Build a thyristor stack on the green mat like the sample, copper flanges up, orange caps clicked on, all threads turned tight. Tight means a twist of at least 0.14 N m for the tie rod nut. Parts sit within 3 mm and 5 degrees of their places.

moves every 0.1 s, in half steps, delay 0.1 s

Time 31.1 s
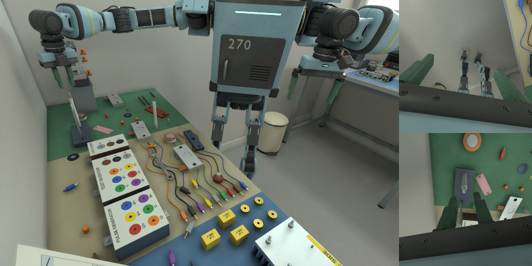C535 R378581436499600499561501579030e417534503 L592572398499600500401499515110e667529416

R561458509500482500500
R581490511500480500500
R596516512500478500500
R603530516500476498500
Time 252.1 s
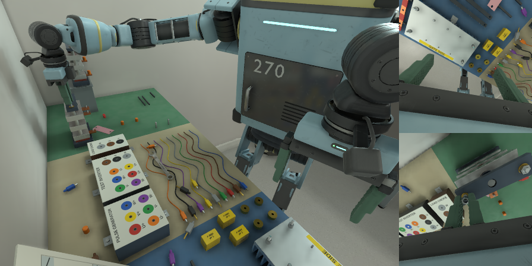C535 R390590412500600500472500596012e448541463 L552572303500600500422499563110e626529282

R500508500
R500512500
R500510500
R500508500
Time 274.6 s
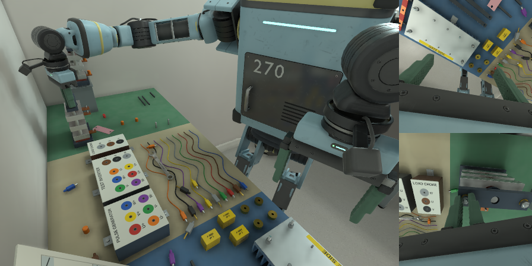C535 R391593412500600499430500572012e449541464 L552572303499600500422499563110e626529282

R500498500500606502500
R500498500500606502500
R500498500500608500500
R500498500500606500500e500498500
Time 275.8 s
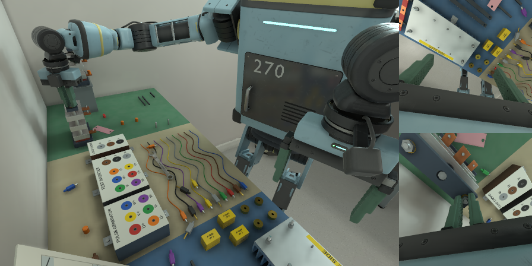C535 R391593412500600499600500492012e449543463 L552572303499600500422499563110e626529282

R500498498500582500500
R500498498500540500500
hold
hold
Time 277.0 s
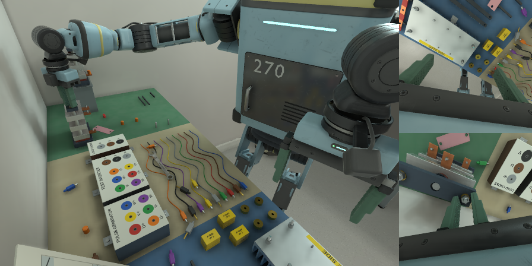C535 R391592412500600499595500468021e449544463 L552572303500600500422499563110e626529282

R500500500500394500500
R500500500500392500500
R500500500500394500500e499490504
R500500500500394500500
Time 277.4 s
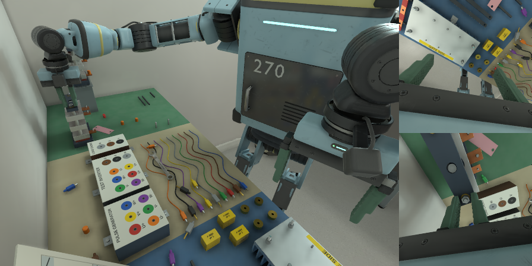C535 R391592412500600499589501546021e449543463 L552572303500600500422499563110e626529282

R500500500500394500500
R500500500500394500500
R500498500500394500500
R500500500500392500500
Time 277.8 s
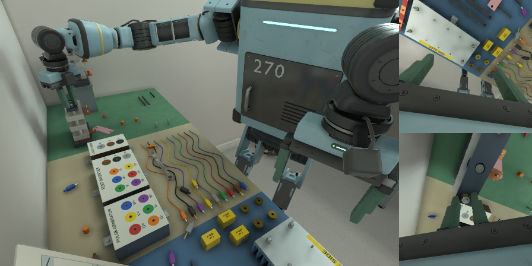C535 R391592412499600499528501596021e449542463 L552572303500600500422499563110e626529282

R500500500500394500500
R500500500500392500500
R500500500500394500500e499490504
R500500500500394500500
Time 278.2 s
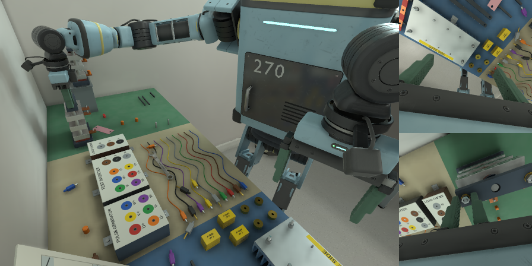C535 R391592412499600499450500587021e449542464 L552572303500600500422499563110e626529282

R500500500500394500500
R500500500500394500500
R500500502500394500500
R500500502500394500500
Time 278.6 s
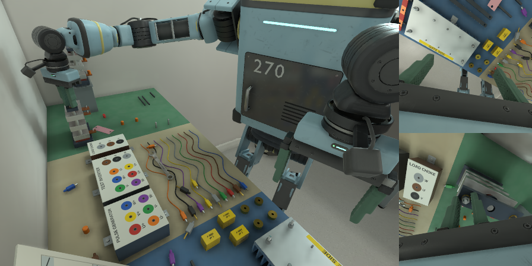C535 R391592412499600499403499524021e449540464 L552572303500600500422499563110e626529282

R500500500500394500500
R500498500500392500500
R500500500500394500500
R500500500500394500500e500490502
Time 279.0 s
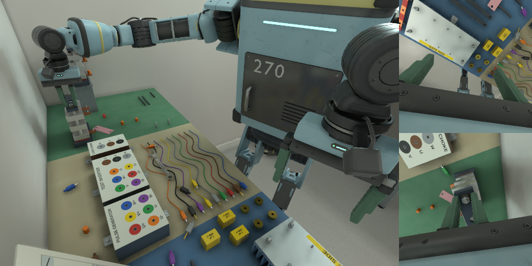C535 R391592412499600499415499447021e449540464 L552572303500600500422499563110e626529282

R500500500500394500500
R500498500500394502500
R500502500500400500500
R500500500500440500500
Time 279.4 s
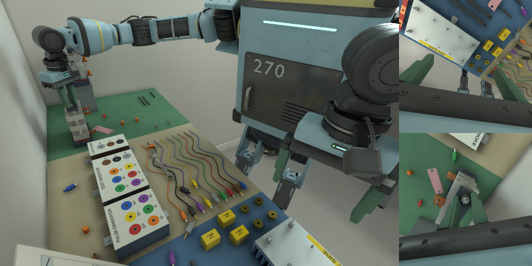C535 R391592412499600499479499402021e448539465 L552572303500600500422499563110e626529282

R500500498500478500500
R500500500
R500500500500500500479
hold
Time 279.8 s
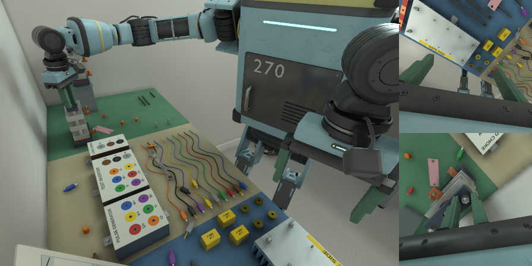C535 R391592412500600499497499400018e448539464 L552572303500600500422499563110e626529282

hold
hold
R500500500500508500500
R500500500500546500500
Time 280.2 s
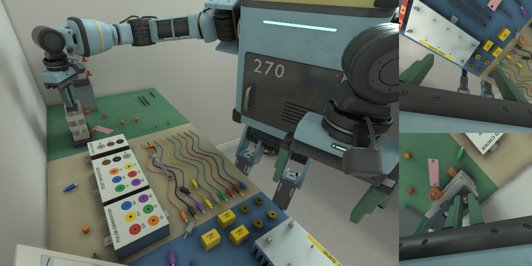C535 R391592412500600499497499400012e448539464 L552572303500600500422499563110e626529282

R500500500500584500500
R500500500500602500500
R500500500500606500500
R500500500500606500500e500498500
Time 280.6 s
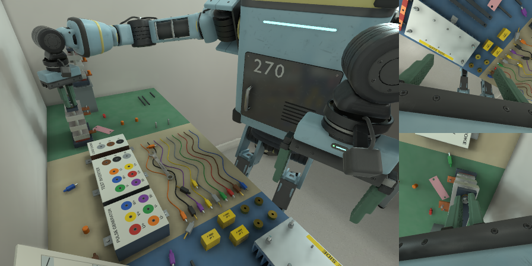C535 R391592412499600499439499421012e449539464 L552572303500600500422499563110e626529282

R500500500500606500500
R500500500500606500500
R500500500500608500500
R500500500500606500500
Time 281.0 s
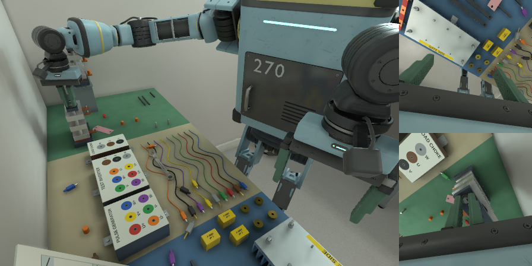C535 R391592412499600499401499489012e449540464 L552572303500600500422499563110e626529282

R500500500500606500500
R500500500500606500500
R500500500500608500500e500498502
R500500500500608500500
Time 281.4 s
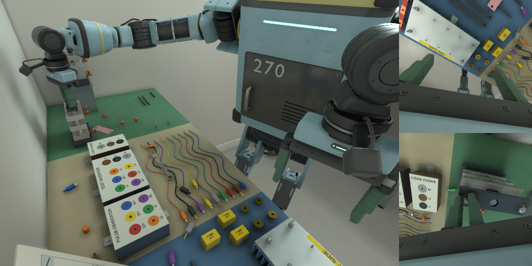C535 R391592412499600499423500564012e449541464 L552572303500600500422499563110e626529282

R500500500500606500500
R500500500500606500500
R500500500500606500500
R500500500500608500500
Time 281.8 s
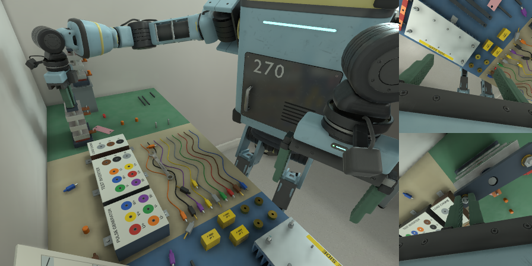C535 R391592412499600499493501600012e449541464 L552572303499600500422499563110e626529282

R500498500500606500500
R500498500500606500500e500498500
R500498500500606500500
R500498500500606500500
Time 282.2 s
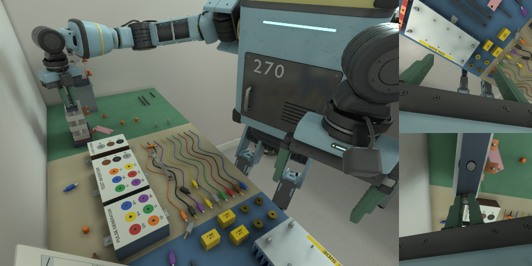C535 R391593412499600499567501574012e449542464 L552572303499600500422499563110e626529282

R500498498500608500500
R500498498500608500500
R500498498500608500500
R500498498500608500500e500500500
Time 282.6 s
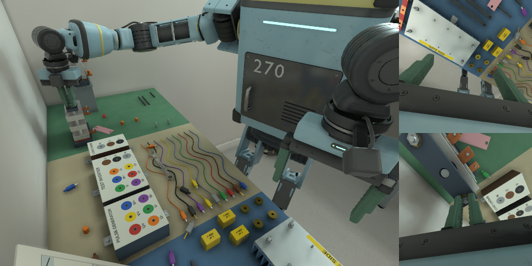C535 R391593412500600499600500503012e449543463 L552572303500600500422499563110e626529282

R500498500500600500500
R500498500500562500500
hold
hold
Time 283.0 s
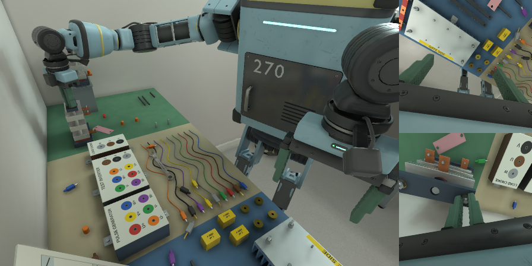C535 R391593412500600499585500448012e449544463 L552572303500600500422499563110e626529282

R500498498500500500500
hold
R500498498500500500510
R500498500500500500509
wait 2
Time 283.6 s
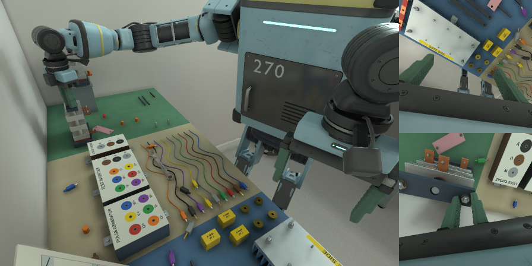C535 R391592412499600499585500447021e449544463 L552572303499600500422499563110e626529282

R500502500500492500500
R500502500500456500500
R500500500500418500500
R500498500500400500500
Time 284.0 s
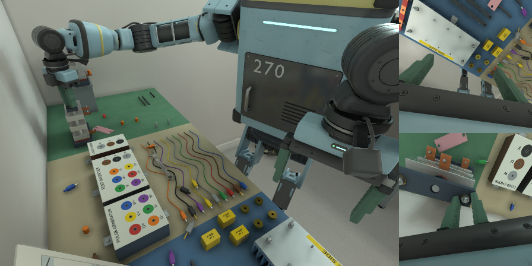C535 R391592412500600499592500460021e449544463 L552572303500600500422499563110e626529282

R500500500500396500500
R500500500500398500500
R500500500500396500500
R500500500500396500500e499490504
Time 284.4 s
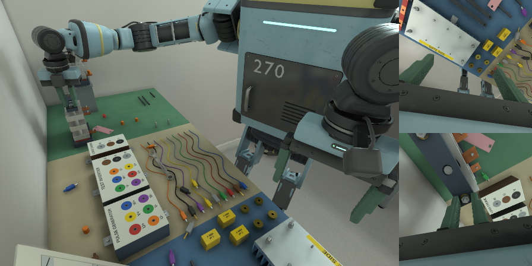C535 R391592412499600499594501534021e449543463 L552572303500600500422499563110e626529282

R500500500500396500500
R500498502500396500500
R500500500500396500500
R500500500500396500500
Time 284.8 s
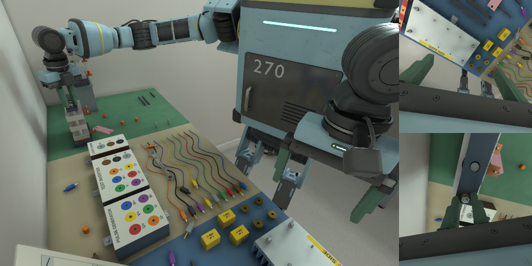C535 R391592412499600499542501591021e449542464 L552572303500600500422499563110e626529282

R500500500500396500500
R500500500500396500500
R500500500500396500500
R500500500500396500500e498490500
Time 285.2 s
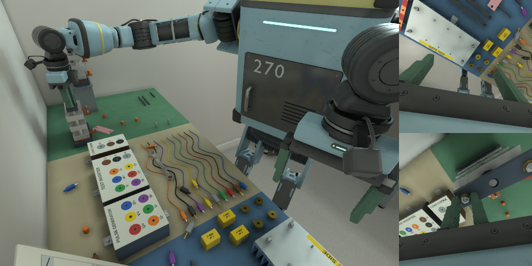C535 R391592412499600499465501594021e449541464 L552572303500600500422499563110e626529282

R500500500500404500500
R500498500500440500500
hold
hold
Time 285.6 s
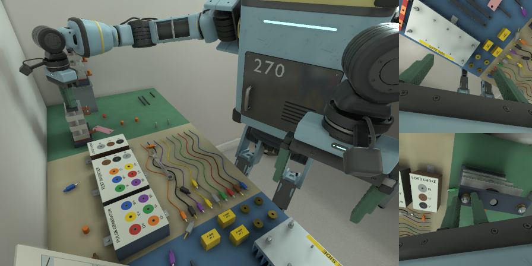C535 R391592412499600499416500554021e449540464 L552572303500600500422499563110e626529282

R500500500500500500479
hold
hold
hold
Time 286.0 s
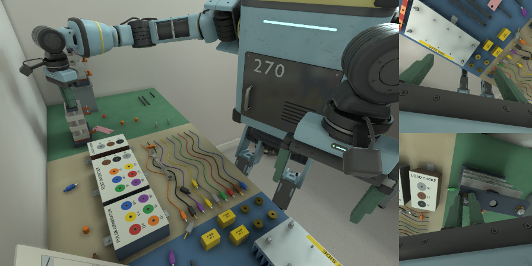C535 R391592412499600499415500552012e449540464 L552572303500600500422499563110e626529282

R500500500500506500500
R500500500500540500500
R500500500500576500500
R500500500500590500500
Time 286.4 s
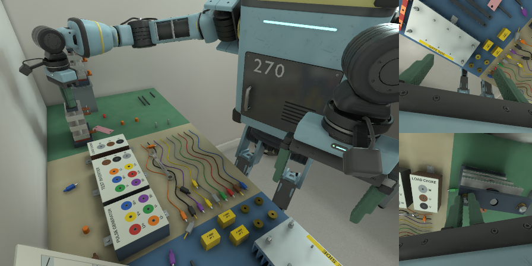C535 R391592412499600499422500563012e449540464 L552572303500600500422499563110e626529282

R500500500500592500500
R500500500500594500500
R500500500500594500500
R500500500500594500500e498498500
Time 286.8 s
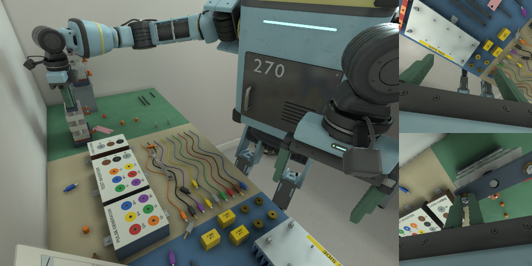C535 R391592412499600499481501598012e449542464 L552572303500600500422499563110e626529282

R500500500500594500500
R500500500500594500500
R500500500500586500500
R500500500500554500500
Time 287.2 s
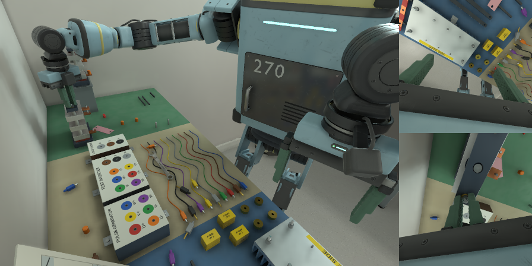C535 R391592412499600499550501587012e449542464 L552572303500600500422499563110e626529282

R500500500500520500500
hold
hold
hold
hold
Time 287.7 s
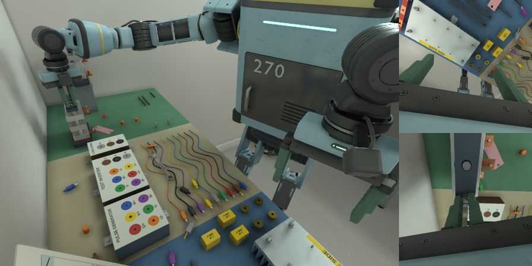C535 R391592412499600499569501572012e449542464 L552572303499600500422499563110e626529282

R500502500
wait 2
R500502500500546500500
R500502500500586500500
R500502500500564500500
R500502500500526500500
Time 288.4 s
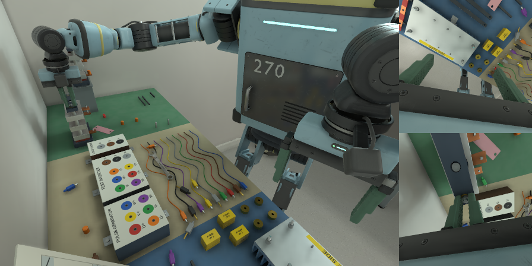C535 R391592412499600499590501543012e449543463 L552572303500600500422499563110e626529282

hold
hold
R500502500500504500510
R500502500500502500509
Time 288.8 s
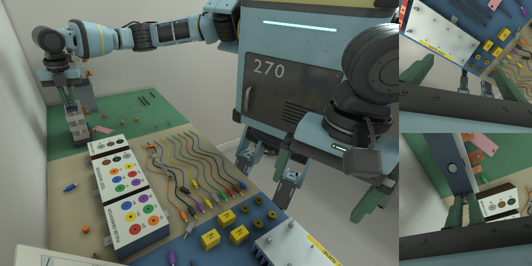C535 R391592412499600499592501539015e449543463 L552572303500600500422499563110e626529282

hold
hold
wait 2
R502480502
R505464507502496500506
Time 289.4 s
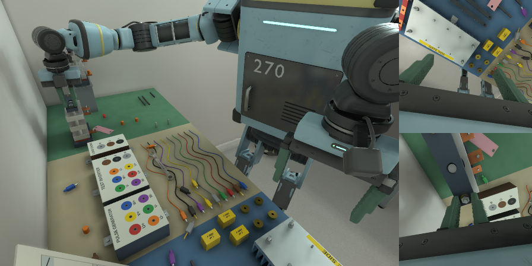C535 R391593412499600499592501538021e449543463 L552572303499600500422499563110e626529282

R516470520504488501500
R530488533505482503500
R543514550507474504500e519472574
R550534562509468506500
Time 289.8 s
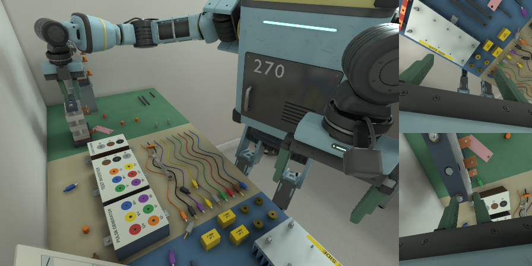C535 R394587416498600502589501546027e450540469 L552572303500600500422499563110e626529282

R553548567511466506500
R554552565511466506500
R552554562509464508500
R552554562509464508500
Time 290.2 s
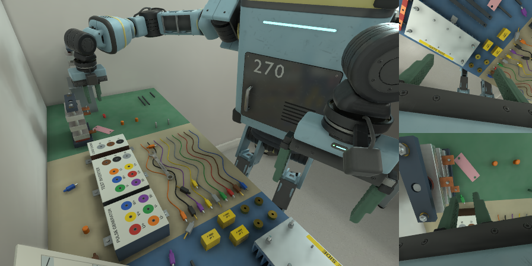C535 R406597430491599509575501566027e456531486 L552572303499600500422499563110e626529282

R552554562508466510500
R551554560508466510500
R551552560506466509500
R551552560506466511500
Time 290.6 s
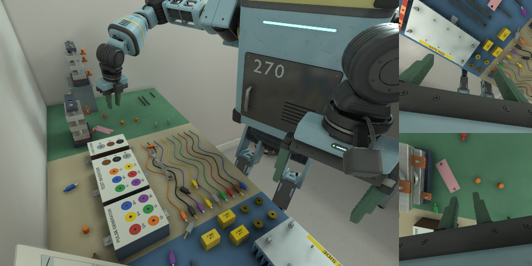C535 R417609443480597511554501584027e462518495 L552572303499600500422499563110e626529282

R549552559506466511500
R548548555504468509500
R538538541503476507500
R525524526501484506500
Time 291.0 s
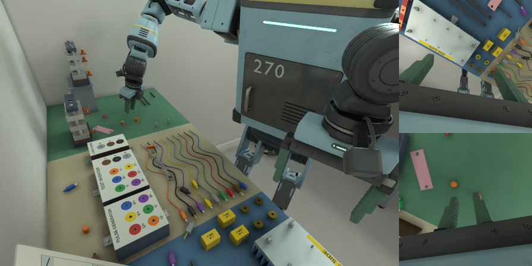C535 R428620456470595509531501595027e466510498 L552572303500600500422499563110e626529282

R512512513501492504500
hold
R500502500500500498500
hold
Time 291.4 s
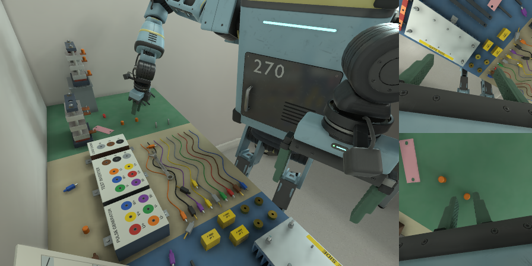C535 R432623459466594507524501597027e466510498 L552572303499600500422499563110e626529282

hold
R500514502
R498528502
R500538500500500502500
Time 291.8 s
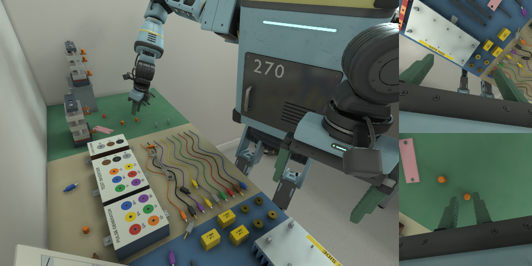C535 R432625459467594507524501597027e466510498 L552572303499600500422499563110e626529282

R500540500
R500532500
R500520500
hold
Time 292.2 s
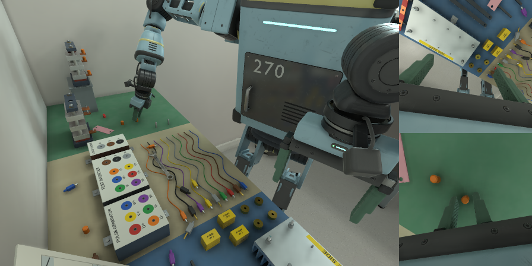C535 R432633459466594507524501597027e464517497 L552572303500600500422499563110e626529282

R500502500
hold
R500500500500500500473
hold
hold
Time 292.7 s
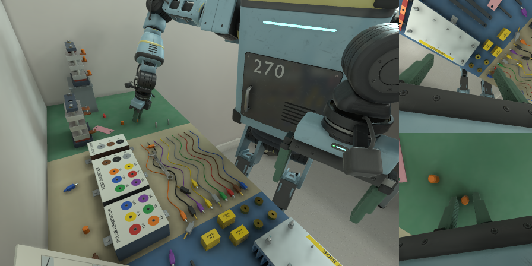C535 R431634459466594507524501597027e463518496 L552572303500600500422499563110e626529282

hold
hold
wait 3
R497480495500496500500
R492458490500490500500
